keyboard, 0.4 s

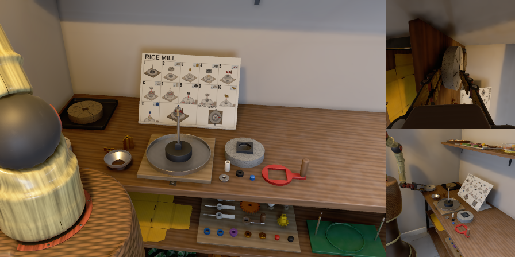R -522 796 1022, 3 34 94, 0 -94 34, 50. Base. Camera 840, 1 54 84, 100 -1 0

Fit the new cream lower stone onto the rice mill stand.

> r1 w1 x40
